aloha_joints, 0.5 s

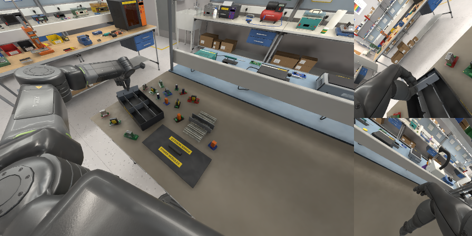R joints 137 84 -107 121 -104 95 -120, 381 -417 1175, 0 0 -100, 88 -48 0, 96, tips 15 -12 123, 21 106 124, 4 106 125, -13 107 122, -28 104 102. L joints 95 61 -110 70 56 -71 84, 532 590 955, -4 8 -100, -42 -91 -6, 0, tips 15 -42 124, 23 -54 125, 6 -55 125, -10 -43 56, -22 -42 51. Torso joints 334. Base. Head 23 49. Camera 70 31 1421, 59 26 -76, 40 -92 -1
[1.655, 1.070, -1.920, 1.216, 0.969, -1.232, 1.464, 0.00, 0.015, -0.042, 0.124, 0.023, -0.054, 0.125, 0.006, -0.055, 0.125, -0.010, -0.043, 0.056, -0.022, -0.042, 0.051, 2.393, 1.459, -1.867, 2.109, -1.820, 1.665, -2.087, 1.00, 0.015, -0.012, 0.123, 0.021, 0.106, 0.124, 0.004, 0.106, 0.125, -0.013, 0.107, 0.122, -0.028, 0.104, 0.102, 0.334, 0.000, 0.000, 0.000, 0.410, 0.855]

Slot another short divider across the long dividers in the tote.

[1.630, 1.059, -1.913, 1.198, 0.972, -1.208, 1.484, 0.00, 0.017, -0.058, 0.118, 0.021, -0.044, 0.122, 0.005, -0.047, 0.121, -0.010, -0.042, 0.057, -0.021, -0.041, 0.052, 2.393, 1.459, -1.866, 2.109, -1.820, 1.666, -2.087, 1.00, 0.015, -0.012, 0.123, 0.021, 0.106, 0.124, 0.004, 0.106, 0.125, -0.013, 0.107, 0.122, -0.028, 0.104, 0.102, 0.334, 0.000, 0.000, 0.000, 0.409, 0.854]
